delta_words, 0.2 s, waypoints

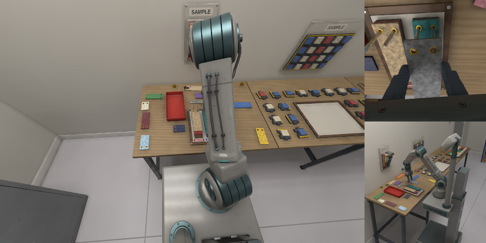R 155 589 499, -5 96 -28, 99 8 9, 47. Base. Head -5 56. Camera 695, 0 83 56, 100 0 0

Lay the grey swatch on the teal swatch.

R right 1 down 13 away 2 tipaway 0 close 10 B500500500
